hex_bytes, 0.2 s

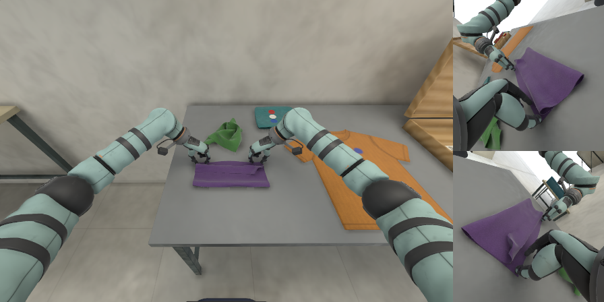R 116 491 411, 0 100 0, -100 0 1, 13, tips 13 21 105, 13 57 105, 5 36 62. L -96 491 410, 0 100 0, -100 0 -2, 14, tips 13 -21 104, 13 -58 105, 5 -36 62. Base. Head 0 35. Camera 506, 0 73 69, 100 0 0

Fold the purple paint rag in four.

7FD7FF819800800800D66800800800800800800800800800809800812800800800D3D800800800800800800800800800800800800800800
